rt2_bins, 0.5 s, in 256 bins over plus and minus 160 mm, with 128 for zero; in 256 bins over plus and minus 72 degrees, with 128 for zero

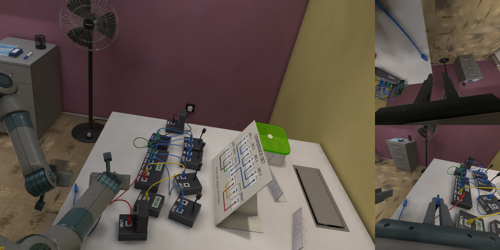R 767 53 128, 44 69 -57, 84 -54 0, 11. L 616 181 102, 45 69 -57, -84 55 0, 30. Base. Camera 331 -789 949, 58 64 -51, 79 -59 15

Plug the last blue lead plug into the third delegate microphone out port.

0 144 115 111 128 128 128 255 135 87 97 128 129 129 195 128 128 128
